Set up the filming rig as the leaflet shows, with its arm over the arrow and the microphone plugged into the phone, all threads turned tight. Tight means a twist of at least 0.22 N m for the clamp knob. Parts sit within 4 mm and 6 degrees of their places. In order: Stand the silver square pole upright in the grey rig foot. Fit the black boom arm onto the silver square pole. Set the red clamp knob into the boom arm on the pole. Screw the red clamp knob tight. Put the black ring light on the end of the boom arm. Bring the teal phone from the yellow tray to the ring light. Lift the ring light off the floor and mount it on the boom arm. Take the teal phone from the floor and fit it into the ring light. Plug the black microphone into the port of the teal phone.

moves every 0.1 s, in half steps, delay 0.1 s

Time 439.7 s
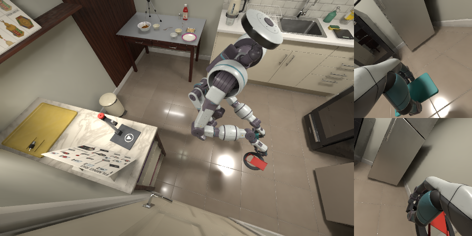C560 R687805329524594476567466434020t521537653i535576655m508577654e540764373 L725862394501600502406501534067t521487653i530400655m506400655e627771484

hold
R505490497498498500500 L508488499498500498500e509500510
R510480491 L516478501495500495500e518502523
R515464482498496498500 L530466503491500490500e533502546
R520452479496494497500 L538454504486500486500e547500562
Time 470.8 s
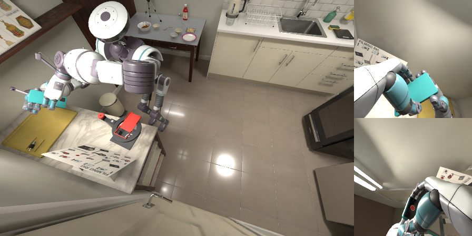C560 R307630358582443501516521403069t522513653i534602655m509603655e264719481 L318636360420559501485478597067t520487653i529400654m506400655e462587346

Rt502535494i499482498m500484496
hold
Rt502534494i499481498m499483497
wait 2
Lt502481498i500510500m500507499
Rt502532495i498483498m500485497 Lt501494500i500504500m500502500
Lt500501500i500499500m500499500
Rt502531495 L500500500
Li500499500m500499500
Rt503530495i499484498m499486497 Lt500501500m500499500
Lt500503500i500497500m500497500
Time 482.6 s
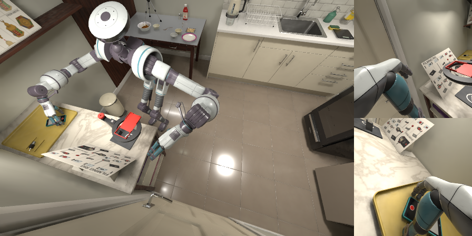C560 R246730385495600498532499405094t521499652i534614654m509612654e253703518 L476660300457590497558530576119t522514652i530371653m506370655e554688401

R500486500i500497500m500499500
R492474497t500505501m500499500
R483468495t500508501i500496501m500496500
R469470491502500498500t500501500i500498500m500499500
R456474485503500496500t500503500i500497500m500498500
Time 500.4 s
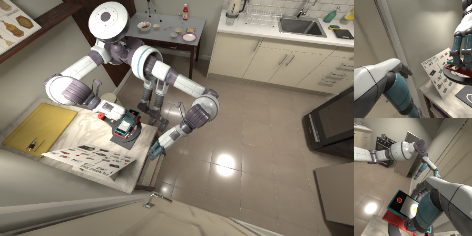C560 R426654335511599503590491458067t521515653i534602655m508602654e307647397 L476660300457590497558530576119t522514652i530371653m506370655e554688401

hold
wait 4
R498504500e493494505
R494510497e489488508
R490514496e484486510
R488516498e485494508
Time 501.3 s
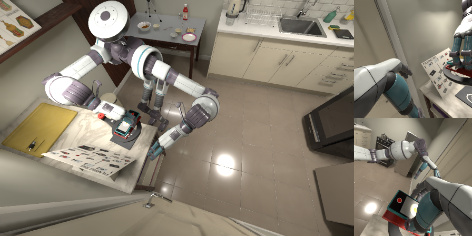C560 R425656335511599503590491458067t521515653i534602655m508602654e306645399 L476660300457590497558530576119t522514652i530371653m506370655e554688401

R492516497498498500500e489500506
R498512498e495502503
R498506498e498500502
R496506497498500502500
R498504498493500503500
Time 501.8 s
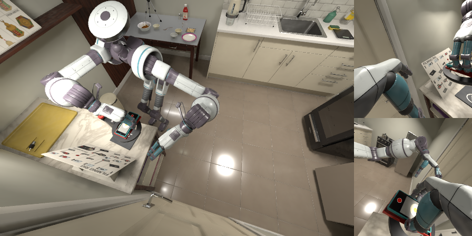C560 R423659334511599502591491459067t521515653i534602655m508602654e304645400 L476660300457590497558530576119t522514652i530371653m506370655e554688401

R500506502489500504500
R497504506491500505500
R495500505497500504500
R498502502503500507500
R502504498506500511500
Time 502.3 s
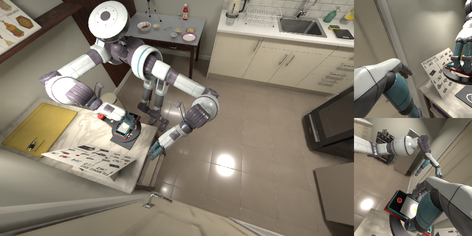C560 R423660334507600497591493459067t521515653i533602655m508602654e303644400 L476660300457590497558530576119t522514652i530371653m506370655e554688401

R506506499506500515500e522462491
R506504499506500515500e521454493
R504502499504498511500e517458497
R504502501503500507500t501522497i499489499m500489498e508466501
R500502500502500502500t500507500i500496500m500496500e504478503 Le503494505
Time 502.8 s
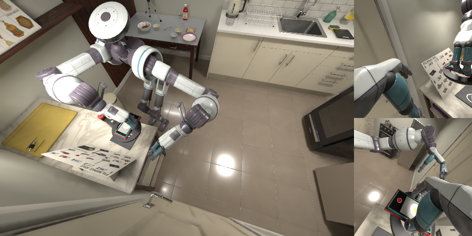C560 R424661334496600502591504459067t521515653i533602655m508602654e308634399 L476660300457590497558530576119t522514652i530371653m506370655e554688401

Rt500499500i500501500m500501500
hold
Ri500501500m500501500
Rt500499500i500501500m500501500
R500500500t500497500i500503500m500503500
Rt500492500i500507500m500507500
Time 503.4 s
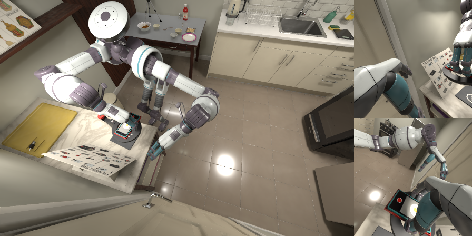C560 R423662334496600502591505459073t521512653i534605655m509605655e308633399 L476660300457590497558530576119t522514652i530371653m506370655e555687401

Rt500492500i500508500m500508500
Rt500495500i500504500m500504500
Rm501500500
Ri500498500m500498500
Rm500499500
Rt500501500
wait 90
R500498500
R500490500e502482502
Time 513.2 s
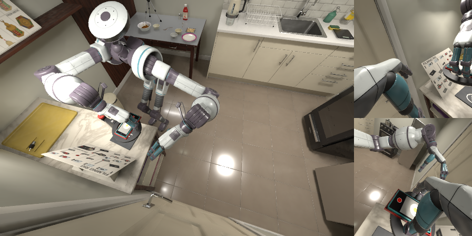C560 R423662334496600502591505459085t521505653i534611655m509611655e308633399 L476660300457590497558530576119t522514652i530371653m506370655e555687401

R498478500500502500500t500502500i500499500m500498500e497466508
R490462500494508499500t500505500i500496500m500495500e486436522
R476454500490516496500t500508500i500492500m500492500e470428536
R457450501483526493500t500510500i500490500m500490500e445438552
R439458502477536490500t500511500i500489500m500489500e427450565
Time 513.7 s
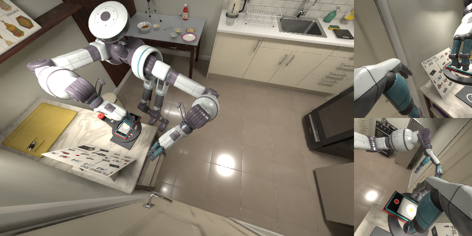C560 R420653334497600497587501451073t521511653i534605655m509604655e302619406 L476660300457590497558530576119t522514652i530371653m506370655e555688401

R420472505473544490500t500511500i500489500m500489500e414458577
R412482506472548487500t500509500i500489500m500489500
R404492507470548485500t500509500i500489500m500489500
R396500505472546485500t500509500i500489500m500490500
R388506502476544488500t500509500i500494500m500495500
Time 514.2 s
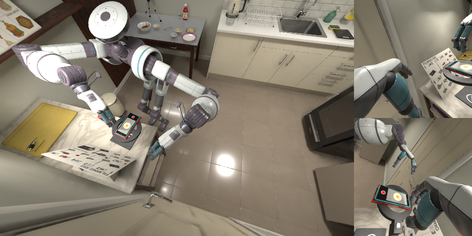C560 R398647334503596472560476423041t521526653i534587655m509587655e279612427 L476660300457590497558530576119t522514652i530371653m506370655e555688401

R384512501478542488500t500501499m500498499e430526572
R382518501481540491500t501510498i499493499m500493498
R382520501487538494500t500501500i500499500m500498500 Lt500492502i500505501m500501500
R385522499493534495500t500501500i500498499e455536553 L495496505496504497500t500489502i500509501m500505500
R385524495497532493500t500508499i500497499m500497499e459530554 L486490510490510496500t500486502i500511501m500508500
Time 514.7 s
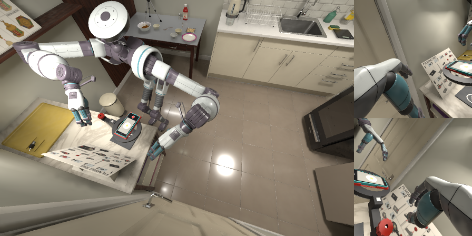C560 R367650333499589455526457414025t522535652i533580655m509580654e262622444 L476660300457590497558530575118t522510652i530374654m506371655e555687401

R385526495499530494500t500500501i500501500m500501500e465528551 L477484518481518491500t500492500i500510500m500510500
R385528497501530496500e465530551 L468482525472524485500i500505500m500511500
R385532499501530496500e467530551 L458480532466532482500t500497500i500504500m500505500
R385532499499530496500t500498500e472526550 L449482538465538480500m500505500
R387532498499528496500 L438484547469544479500t500497500m499500500
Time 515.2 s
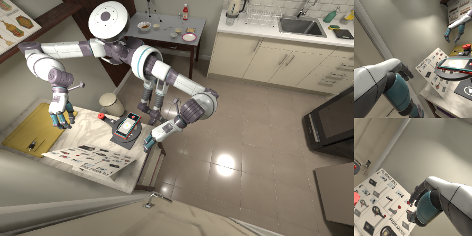C560 R336657333492589455499455411026t522535654i533581654m509581654e253630458 L468656306466593484576537553093t522499653i529386655m506384655e554686399

R387532498499526496500 L427484553473546477500t500493500i500504500m500502500
R387538498499526496500e479536543 L415488559482550477500t499500500i500501500m500502500
R387538498497528495500e481528543 L406490564490552476500t500497500i500503500m500503500
R387540498497528495500e483528540 L406494566498552475500t500503500i500498500m500502500
R389538498497526495500e486532536 L411498562504552476500
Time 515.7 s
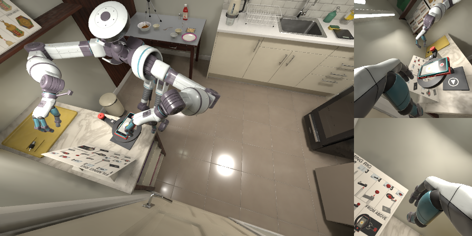C560 R306667332486589456475454415027t521534653i533581654m509581654e247638470 L447652321478595478597524508086t522495654i529389655m506387655e551672387

R389540500497526493500e489532533 L421504552512554478500
R389540498497528493500e489530531 L430506543518552477500
R391544498495528493500e492532525 L442512533522544479500
R391548498495528493500e492536523 L453514525521536483500
R391548498495530493500e495532515 L469512517516524490500
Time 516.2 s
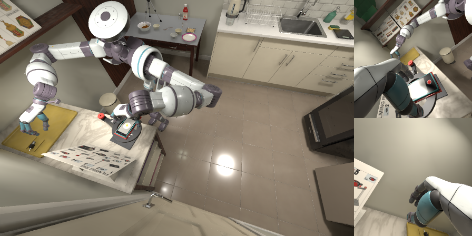C560 R276677331482589457452454425027t521534653i533581654m509581654e244647477 L429654333492600497594507466089t522497654i529387655m506387655e543646372

R393548499495530491500e499528508 L482510511509514495500
R395546499498532489500e500524502 L493506505504506499500
R395550499500534486500e501524492
R395556497505536483500e503522482
R395556495507540479500e507516471
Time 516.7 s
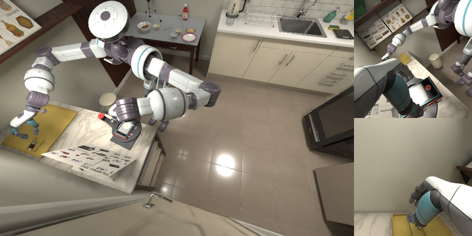C560 R248691331480590462428460443027t521534653i533581654m509581654e244653477 L425656336495600503590506457089t522497654i529387655m506387655e541642369

R400556494508544475500e511514457
R406556495510546475500e515514446
R415558496512550474500e519516434
R424554494512550474500e524514429
R438552494512546478500e526514427
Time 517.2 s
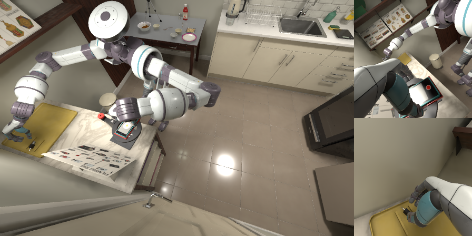C560 R223706331491597476404485476027t521534653i533581654m509581654e248658464 L425656336495600503590506458089t522497654i529387655m506387655e541642369

R448546496511540482500e527512433
R464538496508530487500
R478522496505518493500
R492510497
R498502500
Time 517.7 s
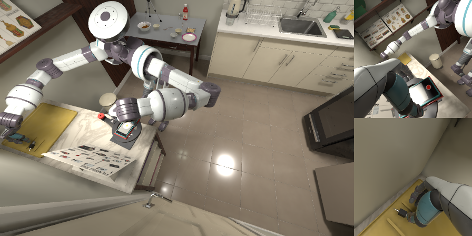C560 R212716330499599485400500503027t521534653i533581654m509581654e253660452 L425656335495600503590506458089t522497654i529387655m506387655e541642369

hold
R502500500500502500500
hold
R500500498500500500500
hold
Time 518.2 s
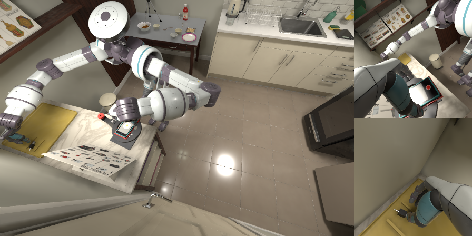C560 R212716330499599485400499504027t521534653i533581654m509581654e254660452 L425656336495600503590506458089t522497654i529387655m506387655e541642369

R500500500
hold
hold
hold
R500502500
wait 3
R504510490506500499500
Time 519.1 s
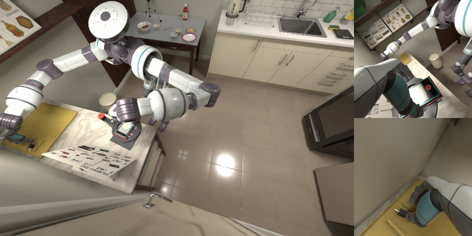C560 R212716330499599485400499503027t521534653i533581654m509581654e254660452 L425656336495600503590506458089t522497654i529387655m506387655e541642369

R505522481514500500500
R507536471518500499500
R507542469518502501500
R505542481514502500500
R501536492
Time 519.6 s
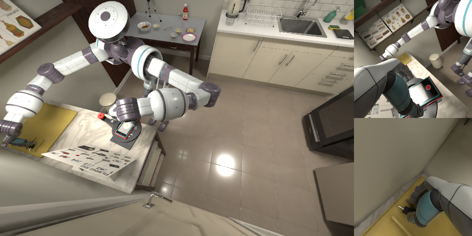C560 R214724325499600498400500504027t521534653i533581654m509581654e262663438 L425656335495600503590506458089t522497654i529387655m506387655e541642369

R498526500
R500518502e500502500
hold
hold
Rm500502501
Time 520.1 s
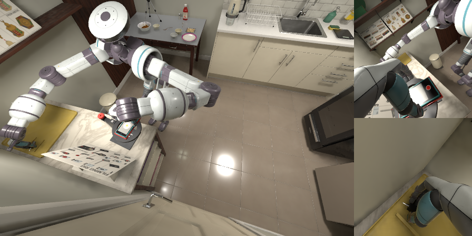C560 R213729325499600499400499504026t521534653i533581654m509580654e263664437 L425656336495600503590506458089t522497654i529387655m506387655e541642369

Rt500502500i500499500m500500501
Rt500505500i500496500m500497501
Rm500496501
Rt500504500i500496500m500496500
R500502500t500504500i500496500m500495500
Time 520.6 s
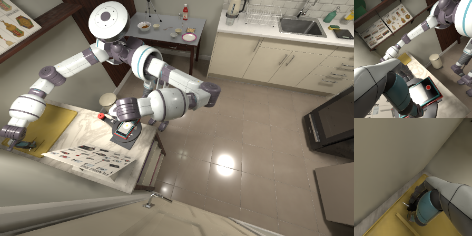C560 R213729325499600499400499504019t522538653i533578654m509577655e263664437 L425656336495600503590506458089t522497654i529387655m506387655e541642369

Rt500505500i500496500m500495500
Rt500501500i500495500m500498500
Rt500507498i500498499m500497498
Rt501519494i499492497m500492496
Rt503531488i498488495m499487493
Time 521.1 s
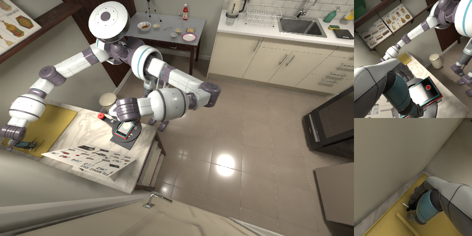C560 R213729325499600499400499504015t522539654i534575655m509574654e263664437 L425656336495600503590506458089t522497654i529387655m506387655e541642369

Rt504532487i498486495m499486493
R498496500t504532487i497485494m499485493
R498488500
R500482500
R500480500
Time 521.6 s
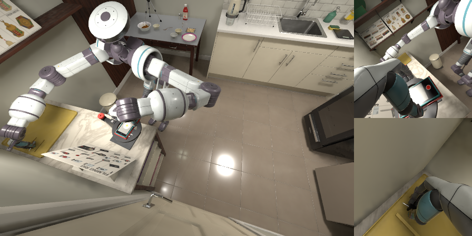C560 R213728325499600499400499504012t522542653i533574654m510574654e262663438 L425656336495600503590506458089t522497654i529387655m506387655e541642369

R500486500
R500492500
hold
hold
hold
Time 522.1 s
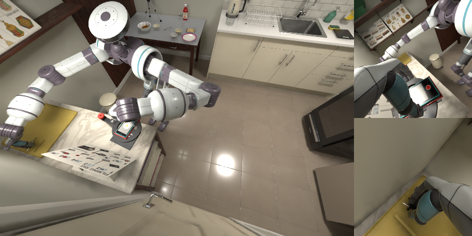C560 R213725325499600499400499504012t522542653i533574654m510574654e262663438 L425656336495600503590506458089t522497654i529387655m506387655e541642369

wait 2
R509500506500506500500
R518502515500512500500
R530502525500522500500
R543502533500530500500
R552500539502536500500e497498504
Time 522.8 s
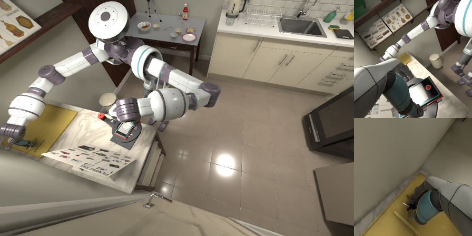C560 R218725329499600499401499516012t522542653i533574654m510574654e261664440 L425656336495600503590506458089t522497654i529387655m506387655e541642369

R554502543502538500500
R554502543502540498500
R554504543502540498500
R550504539502536498500
R545508536502532498500e500500500
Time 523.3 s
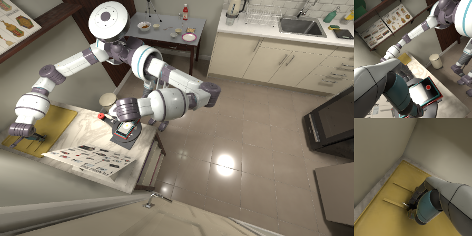C560 R232726340498600498413499548012t522542653i533574654m510574654e260666442 L425656336495600503590506458089t522497654i529387655m506387655e541642369

R532512526502522498500e501490496
R522516516502514498500e503492494
R511516506e503492492
R504512501502502498500t503523492i499488496m498488495e503492492
R500506500t501508498i500496499m499496499e501492494
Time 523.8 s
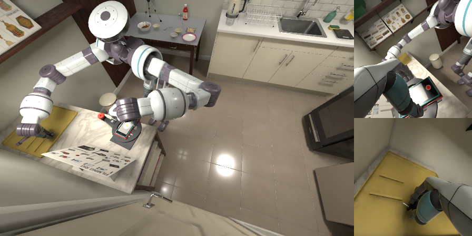C560 R238729345498600499421499561012t522542653i533574654m510574654e260664442 L425656336495600503590506458089t522497654i529387655m506387655e541642369

Rt500499500i500501500m501500500
Rm501501500
Rt500499500i499501500
Rm500501500
Rt500497500i500503500m500503500
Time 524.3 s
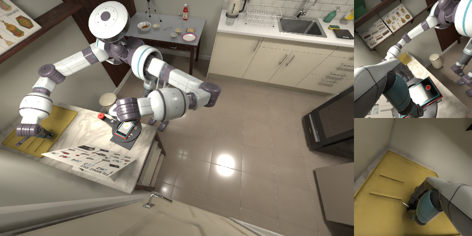C560 R238729345499600499421499561015t522540653i533576655m510575654e260663441 L425656336495600503590506458089t522497654i529387655m506387655e541642369

Rt500492500i500507500m500508500
Rt499489500i500510500m499510500
Rt499488501i501511500m499510500
Rt499490501i501509500m499507500
Rm499504500
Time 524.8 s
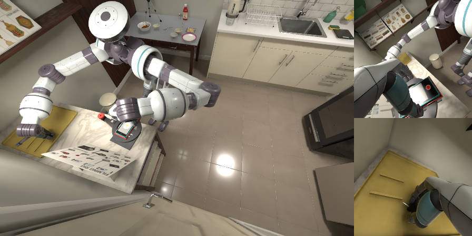C560 R238729345498600499421499561033t521533652i533586654m509586654e260663441 L425656336495600503590506458089t522497654i529387655m506387655e541642369

Rt500498501i500499501m500498501
Rt500500501
Ri500496500m500496500
Rt500502500i500498500m500498500
Rt500507498i500496499m500496498
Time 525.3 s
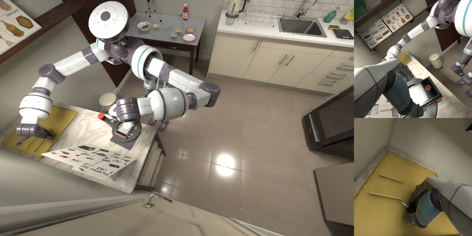C560 R238729345498600499421499561033t522532653i534586655m509586655e260663441 L425656336495600503590506458089t522497654i529387655m506387655e541642369

Rt501511498i499495499m500495498
Rt501510498
Rt500505499
Rt499491502i500499501m500503502
hold
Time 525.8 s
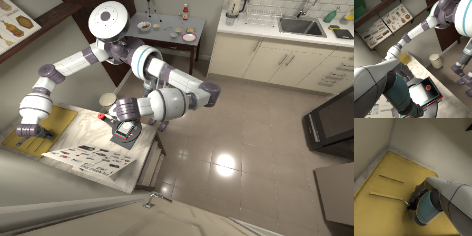C560 R238729345498600499421499561020t522542651i533584654m509580653e260663441 L425656336495600503590506458089t522497654i529387655m506387655e541642369

hold
R500496498t500499500i500497499m500499500
R500484498i500496499e498478502
R498470500500492500500t500501500e493458507
R498460500500482500500i500499500e489458516
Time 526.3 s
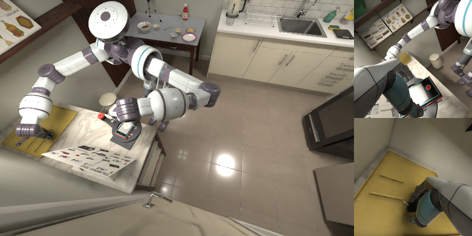C560 R238727344498600499420499560028t521534653i533581654m509582654e259659441 L425656335495600503590506458089t522497654i529387655m506387655e541642369

R500464500498468500500i500501500e481468529
R500474500498456502500e475476542
R498486502497448504500e471482554
R498488500497442504500e470482562
R500492500497440504500
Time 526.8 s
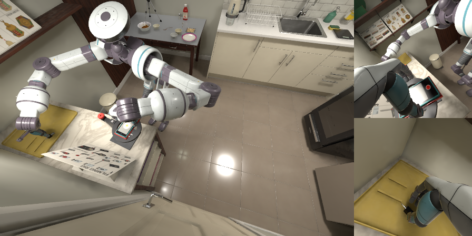C560 R238720344497600498404497528028t521534653i533582654m509582654e253652452 L425656336495600503590506458089t522497654i529387655m506387655e541642369

R500494500497440504500
R498488498497440504500
R498490500497440504500
R498492500497440504500
R498492500498440502500
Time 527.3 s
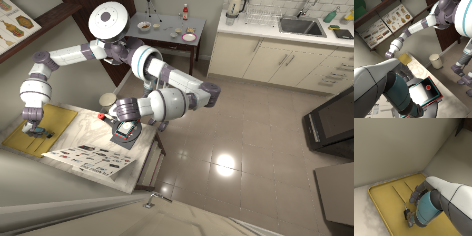C560 R238718344494600496404493473028t521534653i533582654m509582654e247651468 L425656336495600503590506458089t522497654i529387655m506387655e541643369

R498490500500440502500
R496490497500440502500e487492553
R497490495500440502500e490490547
R496490497500440502500e491496541
R496492499502440502500e494498538
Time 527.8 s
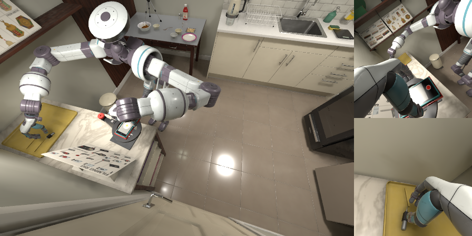C560 R237715343494600495432492427028t521534653i533582654m509582654e244650481 L425655336495600503590506458089t522497654i529387655m506387655e541642369

R494494497502438500500e495498528
R493486493500440500500
R494496497502440500500
R495490493502440500500
R493494493502440500500
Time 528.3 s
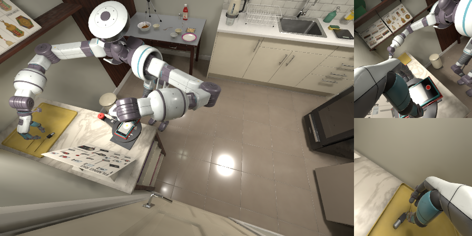C560 R236713342494600495481494402028t521534653i533582654m509582654e243650484 L425656336495600503590506458089t522497654i529387655m506387655e541642369

R493496493502440500500
R493496493504440499500
R495498493507440497500e510522451
R495500493507440497500
R495502493505440497500
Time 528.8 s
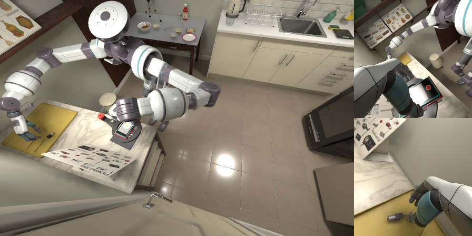C560 R235712341496600496536498407028t521534653i533582654m509582654e245656475 L425656336495600503590506458089t522497654i529387655m506387655e541642369

R497504493505440497500
R499510496506448499500e524510425
R499510494504456499500e525502433
R499510496504470499500
R500512498504482499500
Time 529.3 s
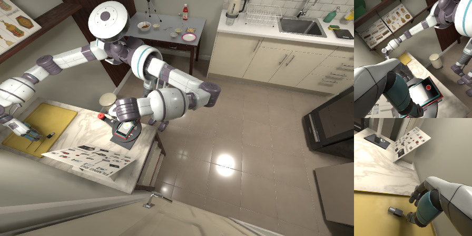C560 R234714340498600498574500433028t521534653i533582654m509582654e251659459 L425656336495600503590506458089t522497654i529387655m506387655e541642369

hold
hold
hold
hold
hold
R503510507
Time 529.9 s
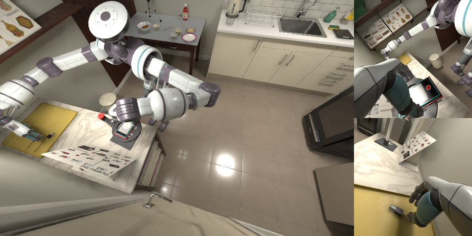C560 R234715340499600499577501437028t521534653i533582654m509582654e252660456 L425656336495600503590506458089t522497654i529387655m506387655e541642369

R506520513
R511532522500502500500
R516538527500504500500
R514540525
R510538516
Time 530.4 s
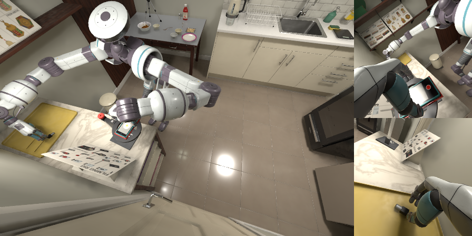C560 R237722345498600500576501435028t521534653i533582654m509582654e249664464 L425656336495600503590506458089t522497654i529387655m506387655e541642369

R505534507500500498500
R502530502e501508504
R502524500
R500514500
hold
